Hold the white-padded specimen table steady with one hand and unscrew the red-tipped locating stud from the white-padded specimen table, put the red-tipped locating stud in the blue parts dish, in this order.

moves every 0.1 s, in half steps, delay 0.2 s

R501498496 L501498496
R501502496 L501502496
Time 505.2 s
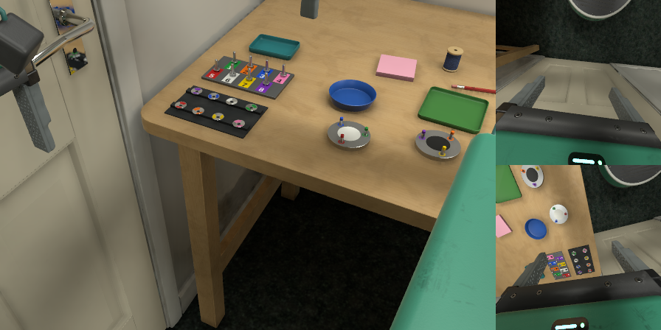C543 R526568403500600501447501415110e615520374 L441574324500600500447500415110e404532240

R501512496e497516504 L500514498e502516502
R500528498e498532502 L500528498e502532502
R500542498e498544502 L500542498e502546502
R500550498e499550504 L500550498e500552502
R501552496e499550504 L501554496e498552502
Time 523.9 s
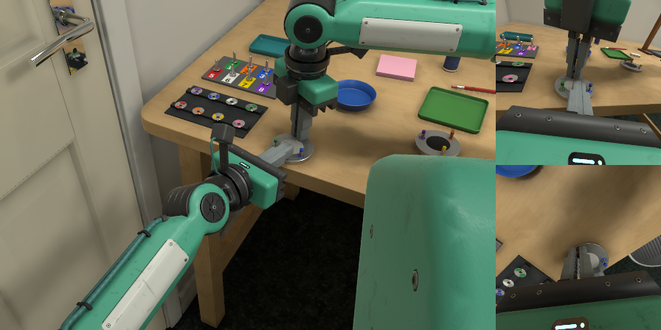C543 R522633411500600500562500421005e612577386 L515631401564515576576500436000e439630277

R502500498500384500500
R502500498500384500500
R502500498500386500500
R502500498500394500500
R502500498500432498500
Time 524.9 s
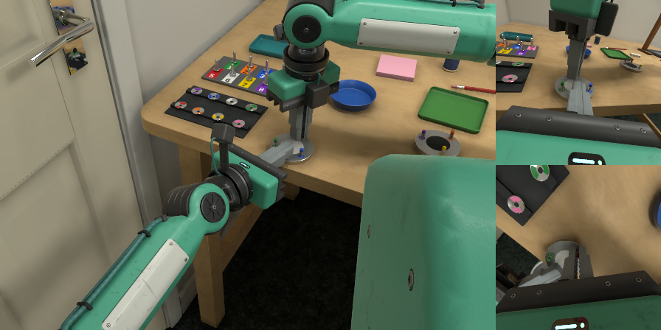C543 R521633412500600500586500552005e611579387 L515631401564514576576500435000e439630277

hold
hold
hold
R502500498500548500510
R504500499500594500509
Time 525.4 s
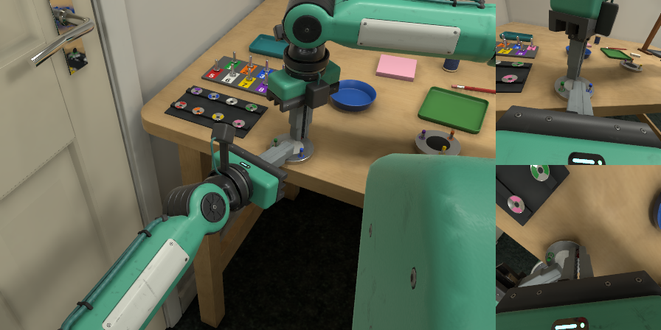C543 R521633412500600500586500552005e611579387 L515631401564514576576500435000e439630277

R504500499500614500500
R500498498498614500500
R500498498498614498500
R500500500500614498500
R500500500500614500500
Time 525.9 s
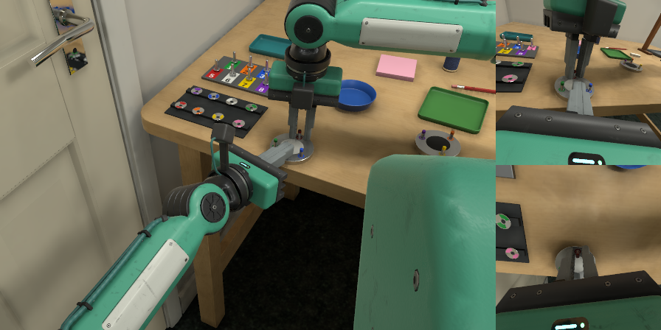C543 R522633411500600500592500460014e612578387 L515631401564515576576500435000e439630277

R500498498500614500500
R502498498500614500500
R500498500500614500500
R500498500500614500500
R500500498500614500500
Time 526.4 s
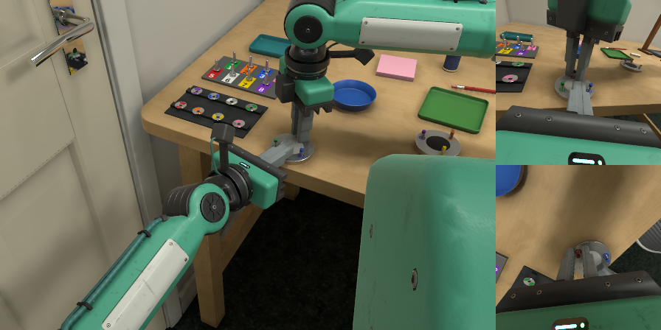C543 R522633411500600500512500401014e612576386 L515631401564515576576500435000e439630277

R500500498500614500500
R500498498498614500500e497510504
R500498500498614500500
R500500500500614500500
R500500498500614498500
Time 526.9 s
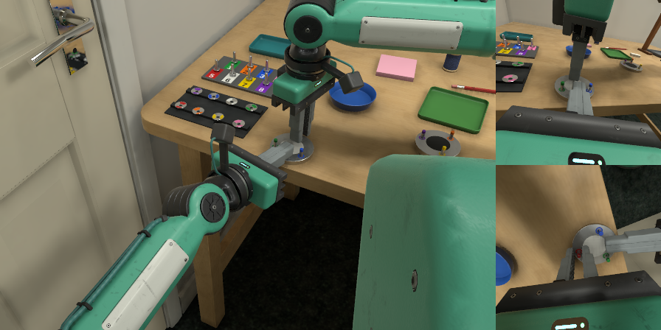C543 R522633411500600500427500432014e612575386 L515631401564515576576500435000e439630277

R500498498500600500486
R500498500500522500500
R502500500500438500500
R500500500500394500500
R500498500500386500500
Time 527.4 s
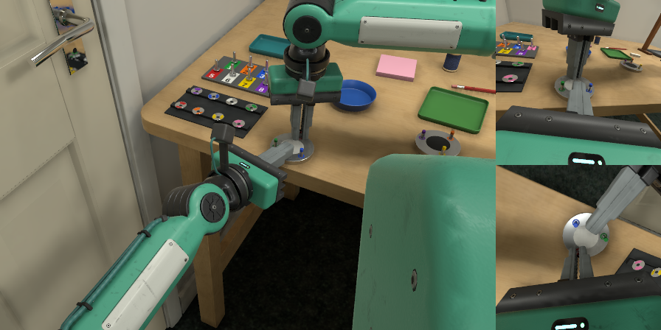C543 R522633411500600500403500476005e611575386 L515631401564515576576500436000e439630277

R500500500500384502500
R500500500500386502500
R502500500502386500500
R502500500502386500500
R502500500500386500500 L498520500
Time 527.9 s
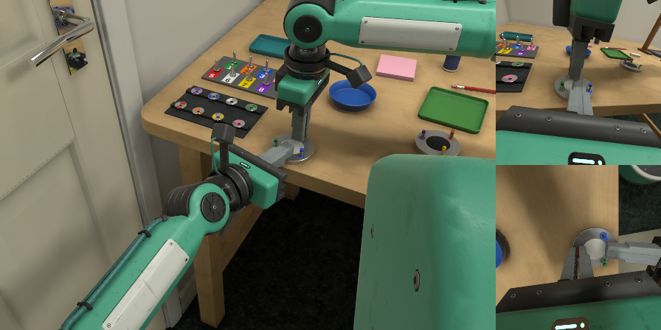C543 R522633411500600500472500404005e611577387 L515631401564515576576500435000e439630277

R500500500500386500500
R500500500500386500500
R500500500500386502500
R500500500500386502500
R502500500502386500500
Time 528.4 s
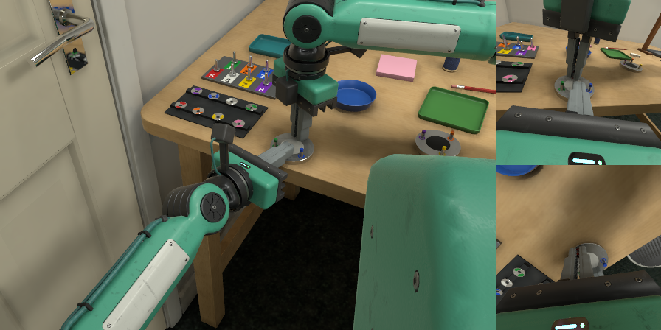C543 R522633411500600500569499428005e611578387 L515631401564514576576500435000e439630277

R502500500502386500500
R502500500500386500500
R502500500500386500500
R500500500500394500500
R500500500500432500500
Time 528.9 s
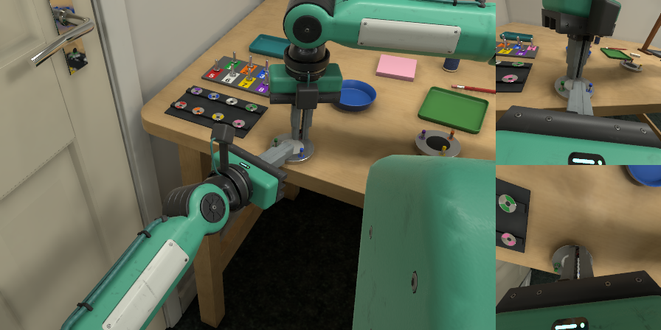C543 R522633411500600500597500523005e611579387 L515631401564514576576500435000e439630277

R502500500500474500500
hold
R502500500500500500500
hold
hold
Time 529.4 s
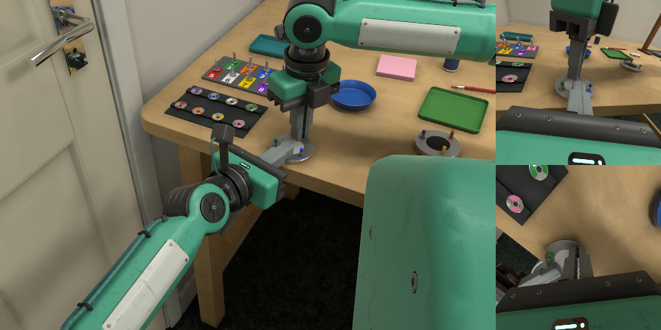C543 R522633411500600500586500552005e612579387 L515631401564514576576500435000e439630277

R502500500500548500510
R502500500500594500509
R500498498500614498500
R498498498500614498500
R500500498500614500500
R500500498500614500500
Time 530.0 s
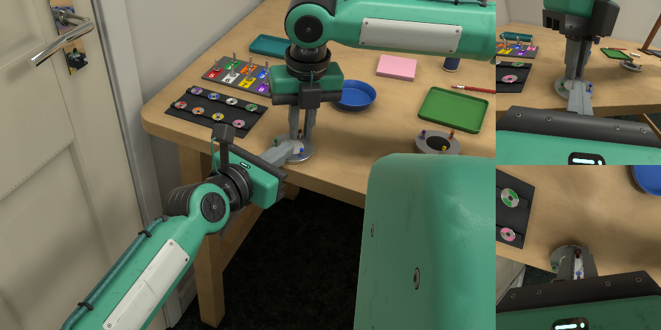C543 R522633411501600500600500490014e611578387 L515631401564514576576500435000e439630277

R500498498500614500500
R500498500500614500500
R502498500500614498500
R500500498500614498500
R500500498500614500500
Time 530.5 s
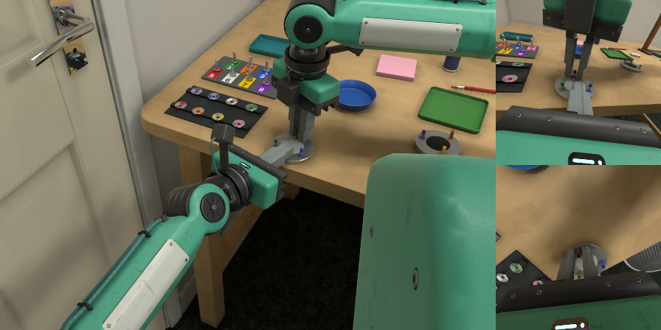C543 R522633411500600500542500409014e612576386 L515631401564514576576500435000e439630277

R500498500500614500500
R500498500500614500500
R500500500500614500500
R500500498500614500500
R500498498500614500500e502504500
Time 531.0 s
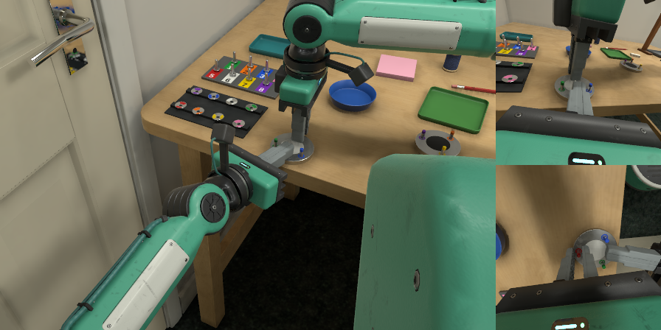C543 R522633411501600501452501412014e611576386 L515631401564514576576500435000e439630277

R500498498500614500500
R500500500500614500500
R500500500500614500500
R500498500500614500500
R500498498500614500500
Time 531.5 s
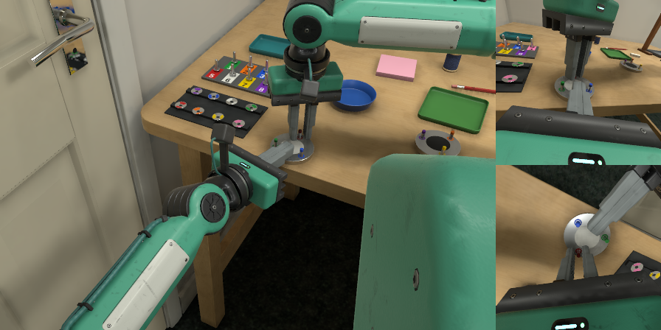C543 R522633411501600500400501508014e611575386 L515631401564514576576500435000e439630277

R500500498500600500486
R500500498500522500500
R500498500500438500500
R500498500500394502500
R500498500500386502500
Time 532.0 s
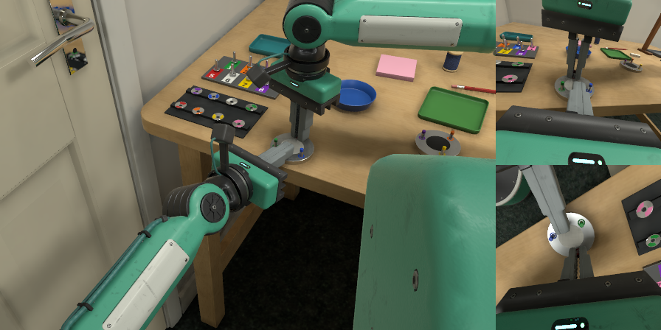C543 R522633411501600500422500563005e611574386 L515631401564514576576500435000e439630277

R500498500500386500500
R500498500500386500500
R500498500500386502500
R500498500502386502500
R502498500502386500500
